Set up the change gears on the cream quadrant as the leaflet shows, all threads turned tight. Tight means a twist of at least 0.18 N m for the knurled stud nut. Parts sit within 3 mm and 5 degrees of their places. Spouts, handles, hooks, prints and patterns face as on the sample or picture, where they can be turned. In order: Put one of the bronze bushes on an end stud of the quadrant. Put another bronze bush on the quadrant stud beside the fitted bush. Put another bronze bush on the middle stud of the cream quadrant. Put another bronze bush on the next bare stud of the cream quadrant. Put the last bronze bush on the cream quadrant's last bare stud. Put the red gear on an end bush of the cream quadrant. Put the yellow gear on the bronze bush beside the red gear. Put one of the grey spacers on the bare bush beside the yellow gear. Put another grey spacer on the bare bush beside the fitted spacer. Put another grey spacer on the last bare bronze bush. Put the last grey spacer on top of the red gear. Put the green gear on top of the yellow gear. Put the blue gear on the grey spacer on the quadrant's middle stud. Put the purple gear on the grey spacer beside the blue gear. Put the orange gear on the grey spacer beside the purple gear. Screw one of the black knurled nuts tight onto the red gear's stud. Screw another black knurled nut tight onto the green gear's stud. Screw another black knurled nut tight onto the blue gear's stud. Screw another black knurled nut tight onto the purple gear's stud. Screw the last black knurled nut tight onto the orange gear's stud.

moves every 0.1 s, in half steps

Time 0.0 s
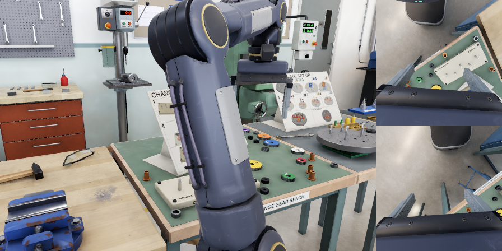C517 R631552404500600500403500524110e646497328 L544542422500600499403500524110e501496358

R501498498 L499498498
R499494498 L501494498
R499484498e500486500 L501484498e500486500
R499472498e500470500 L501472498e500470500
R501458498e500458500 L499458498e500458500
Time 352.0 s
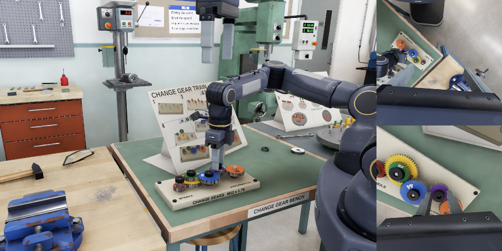C517 R525595463500600500538500593034e580528518 L516508401501600500458500409110e571463347

R502500499498388499500e501516504
R502498499498390499466
R502500499500404500500e499512502
R500498500500426500500
R500498500500458500500
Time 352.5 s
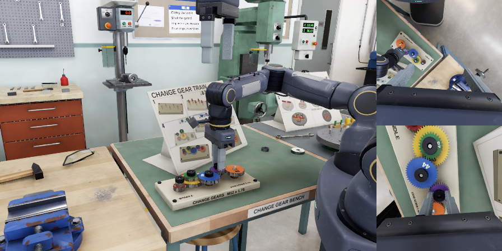C517 R525595463501600500457500590025e580531518 L516508402501600500458500409110e571463347

hold
hold
hold
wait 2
R501498498499528502500e498506499
R501498498499558502500
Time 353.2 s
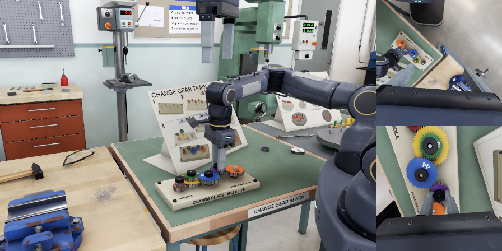C517 R525595463500600500467500594025e580531518 L516508402501600500458500409110e571463348

R500500500500586500500
R500500500502600501500e501488498
R500500500502610501500
R502498501502612501500e501490498
R502498501502612501500
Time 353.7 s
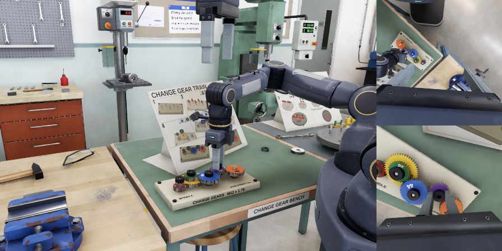C517 R525595463500600500555500583025e580528518 L516508402501600500458500409110e571463348

R502498501502614501500e501490498
R502498501502614501500
R502498501502612501500e497490495
R502498501502610501500
R502498501500610500500
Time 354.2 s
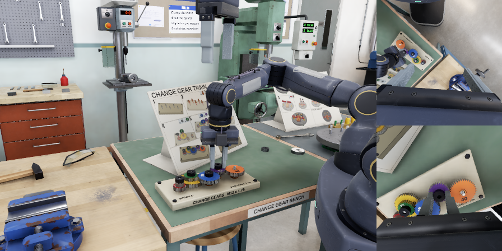C517 R525595462500600500600500496025e580525517 L516508401501600500458500409110e571463347

R502498501500614500500e501484496
R502498501500612500500
R504498501500612500500e501486496
R504498501502610499500
R504498501501612498500e500484494
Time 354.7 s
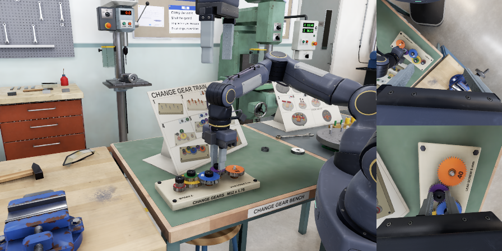C517 R525595463500600500558500419025e580520516 L516508401501600500458500409110e571463347

R504498501500612500500
R504498501500612500500e502482494
R504498501500612500500
R504498501500612500500e498484491
R504498501500614500500
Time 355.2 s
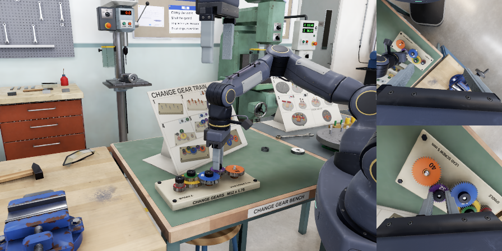C517 R525595463500600500453500412025e581515514 L516508401501600500458500409110e571463347

R504498499500614500500e499480489
R504498499501612498500
R504498499500612500500e499480487
R504498499500614500500
R502498499500612500500e498480485
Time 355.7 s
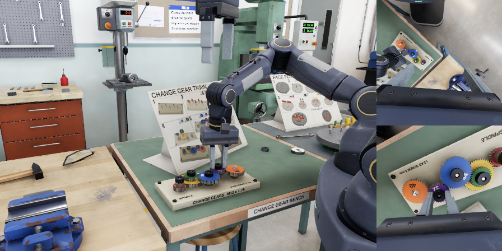C517 R525595463500600500400500494025e581509511 L516508402501600500458500409110e571463347

R502498499500608500510
R502498499500594500506e498482487
R502498499500572500509
R502498501500542500500
hold
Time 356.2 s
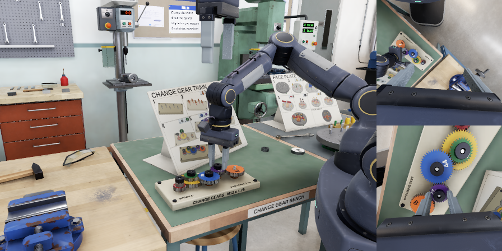C517 R525595463500600500416500554034e581504508 L516508402501600500458500409110e571462347

hold
R502500499500494500500
R502500499500472500500
R502498499500446500500e499516510
R502498501500418500500
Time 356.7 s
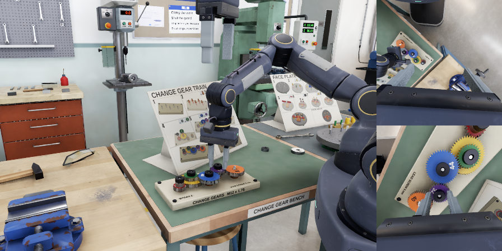C517 R525595463500600500405500531034e581505509 L516508401501600500458500409110e571462347

R502500501500398500500e498526514
R502498501500390500500
R502498501500390500500e498528514
R502498499500388500500
R501500498500386500500e497528512
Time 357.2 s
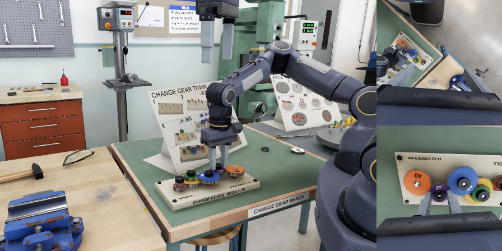C517 R525595463500600500422500437034e581512512 L516508402501600500458500409110e571463347

R502500499500388500500
R502500501500388500500e497524510
R502498501500388500500
R501498498500386500500e496524507
R502498499500388500500
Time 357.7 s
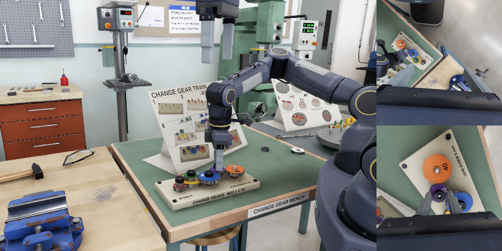C517 R525595463500600500503500400034e580517515 L516508402501600500458500409110e571463347

R502500501500388500500e498524508
R502500501500388500500
R502500499500390500500e498522506
R502498499500388500500
R502498501500388500500e498522506
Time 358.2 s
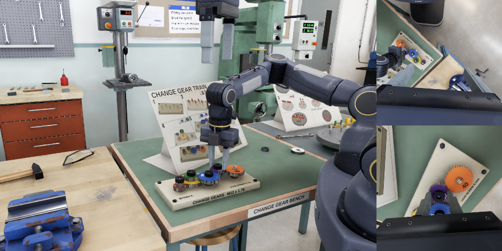C517 R525595463500600500591500458034e580522517 L516508402501600500458500409110e571463347

R500498500500390500500
R502500499500390500500e497520503
R502498499500386500500
R502498499500388500500e499518504
R502498501500388500500
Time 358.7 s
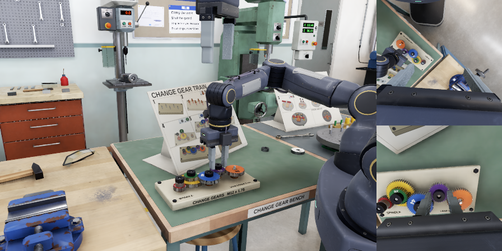C517 R525595463500600500589500546034e580527518 L516508402501600500458500409110e571463347

R502500501500388500500
R500498500500388500500e498516501
R501498498500388500500
R502500499498390499500
R502500501498392499466e503512505
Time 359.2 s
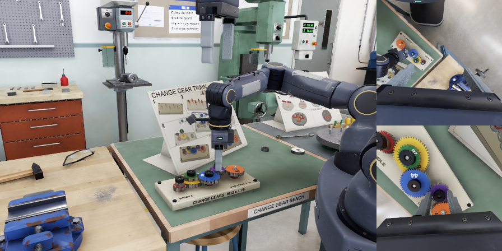C517 R525595463500600500498500600034e580529518 L516508402501600500458500409110e571463347

R502498501500406500500
R502498499500426500500e499512502
R502498499500456500500
hold
hold
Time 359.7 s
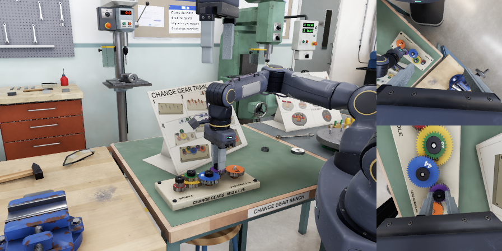C517 R525595463500600500455500589025e580532519 L516508402501600500458500409110e571463347

hold
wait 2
R502500499500526500500
R502500499500556500500
R502500501500582500500e502494501
R502500501500600500500e502494501
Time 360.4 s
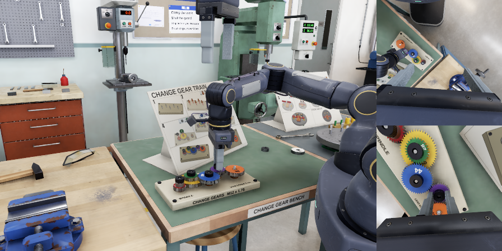C517 R525595463500600500498500600025e580530518 L516508401501600500458500409110e571463347

R502500501502610501500e499494498
R502500501502608501500
R502500501502610501500e501490498
R502500501502610501500
R502500501502610501500e501490498
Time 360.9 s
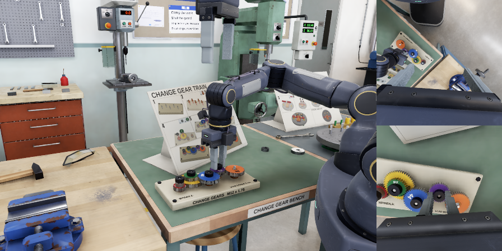C517 R525595463500600500583500556025e580527518 L516508401501600500458500409110e571463347

R502500501502610501500
R502500501500610500500e499486496
R502500501500608500500e501490498
R502500501500610500500
R502500501500612500500e499488496
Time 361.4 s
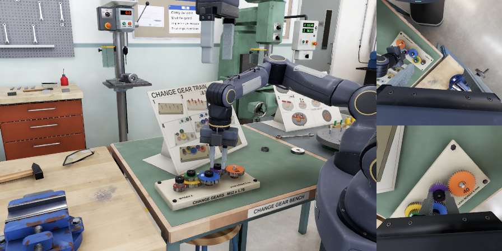C517 R525595462500600500592500461025e580523517 L516508401501600500458500409110e571463347

R504500501500610500500
R504500501500610500500e501486496
R504500501501608498500
R504500501501610498500e500484494
R504500501501610498500
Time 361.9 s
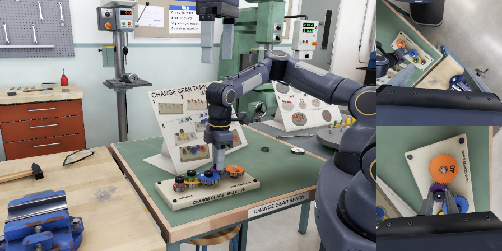C517 R525595463500600500518500402025e580519516 L516508401501600500458500409110e571463347

R504500501502610501500e500484494
R504500501502612501500
R504500501500610500500e500482492
R504500501500610500500
R502500501500610500500e499482489
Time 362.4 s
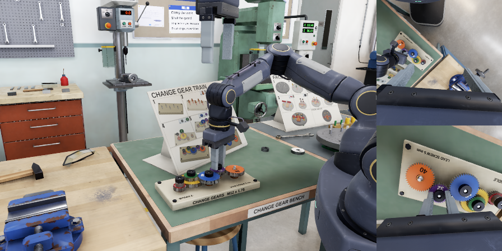C517 R525595463500600500427500432024e581513513 L516508401501600500458500409110e571463347

R502500501500612500500
R502500501500610500500e499482489
R502500501500610500500
R502500501500604500510e499480487
R502498501500590500506
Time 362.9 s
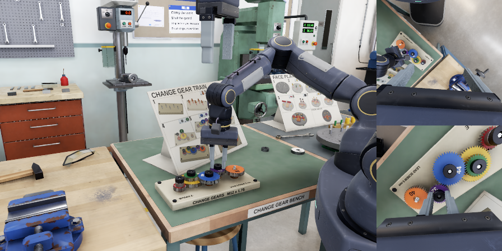C517 R525595463500600500402500522024e581508510 L516508401501600500458500409110e571463348

R502498501500572500509e498488491
R502498501500542500500
R502498499500516500500
hold
R502498499502494501500
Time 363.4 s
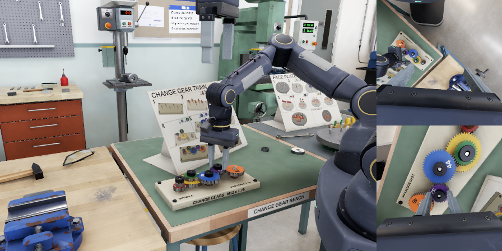C517 R525595463500600500411500546033e581506509 L516508402501600500458500409110e571462347

R502498501500472500500
R502500501500446500500
R502500499500420500500e499524512
R502498499500400500500
R502500501500394500500e498528514
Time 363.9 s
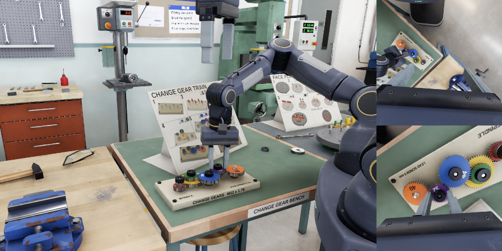C517 R525595463500600500401500483033e581509511 L516508402501600500458500409110e571463347

R500498500500392500500
R502500499500390500500e497526512
R502498499500388500500
R502500501500388500500e497524510
R502500501500392500500
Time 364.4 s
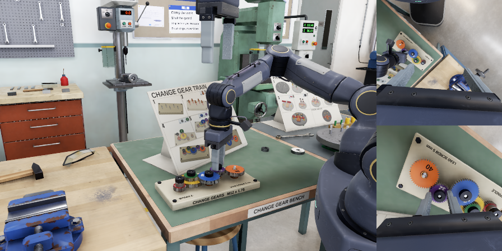C517 R525595463500600500461500408033e581515514 L516508401501600500458500409110e571463347

R502500499500392500500e498524508
R502498499500392500500
R502498501500390500500e498524508
R500498500500388500500
R502500499500388500500e496522505
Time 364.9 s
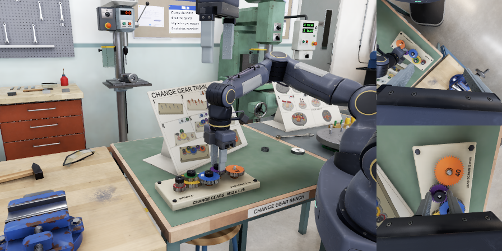C517 R525595463500600500555500416033e580520516 L516508402501600500458500409110e571463347

R502500499500390500500
R502498501500388500500e500518506
R502498501500392500500
R502500499500390500500e497520503
R501498498500390500500
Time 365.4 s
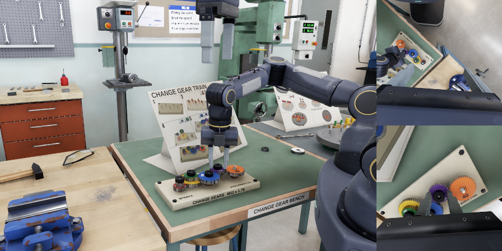C517 R525595463500600500600500501033e580524517 L516508402501600500458500409110e571462347

R501498498500388500500e499518504
R502498499500390500500
R502500501500390500500e499518504
R502498501500390500500
R502500501500390500500e501516504
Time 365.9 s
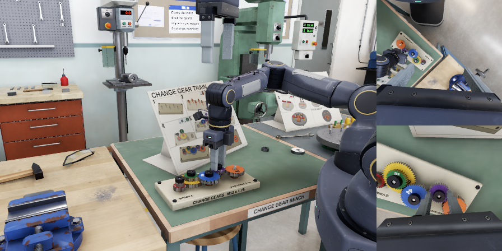C517 R525595463500600500553500585033e580528518 L516508402501600500458500409110e571462347

R502500499500392500500
R502500499498390499500e499514502
R501498498500392500467
R502498501500410500500e499512502
R502498501500430500500
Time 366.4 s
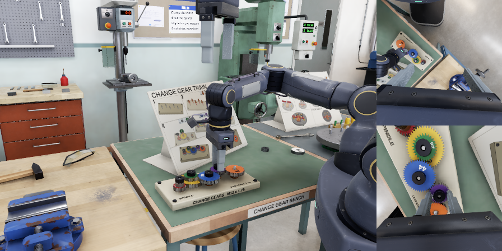C517 R525595463500600500466500594033e580531518 L516508401501600500458500409110e571463347

R502498501500460500500
R502498499500484500500
hold
hold
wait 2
R502498499499528502500
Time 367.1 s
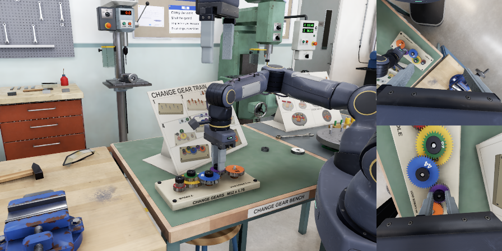C517 R525595463500600500455500589025e580531518 L516508402501600500458500409110e571463347

R502498499499556502500e500500500
R502498501500584500500
R502498501500600500500e499494498
R502498501500608500500
R502498501500610500500e499494498
